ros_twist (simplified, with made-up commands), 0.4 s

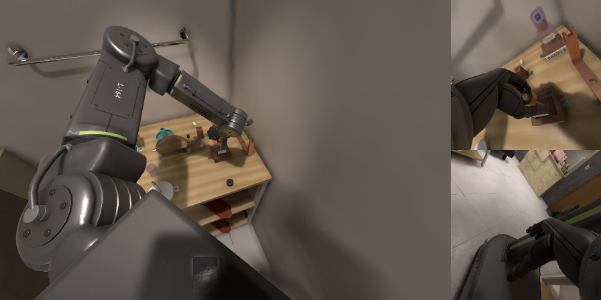R -6 -240 552, -3 13 -99, -93 35 7, 81, tips 13 -10 103, 18 89 104, 3 90 105, -11 90 102, -24 88 86. L 470 320 855, 1 -1 -100, -29 -96 1, 32, tips 13 -18 105, 20 -61 105, 6 -63 105, -8 -34 55, -18 -33 50. Base. Head 35 51. Camera 114 43 1361, 51 36 -78, 57 -82 0

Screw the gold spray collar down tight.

right_twist: {linear: {x: 0.000, y: -0.001, z: -0.001}, angular: {x: 0.00, y: 0.00, z: 0.00}}
right_gripper: {position: 0.081}
right_thumb: {thumb_x: 0.000, thumb_y: 0.000, thumb_z: 0.000}
right_index: {index_x: 0.000, index_y: 0.000, index_z: 0.000}
right_middle: {middle_x: 0.000, middle_y: 0.000, middle_z: 0.000}
right_ring: {ring_x: 0.000, ring_y: 0.000, ring_z: 0.000}
right_little: {little_x: 0.000, little_y: 0.000, little_z: 0.000}
left_twist: {linear: {x: 0.000, y: 0.001, z: -0.003}, angular: {x: 0.01, y: 0.00, z: -0.06}}
left_gripper: {position: 0.009}
left_thumb: {thumb_x: 0.001, thumb_y: -0.013, thumb_z: -0.004}
left_index: {index_x: -0.002, index_y: 0.002, index_z: -0.001}
left_middle: {middle_x: -0.001, middle_y: 0.016, middle_z: -0.002}
left_ring: {ring_x: 0.000, ring_y: 0.001, ring_z: -0.007}
left_little: {little_x: -0.001, little_y: 0.001, little_z: -0.003}
cmd_vel: {linear: {x: 0.000, y: 0.000}, angular: {z: 0.000}}
head: {pan: 0.00, tilt: 0.00}
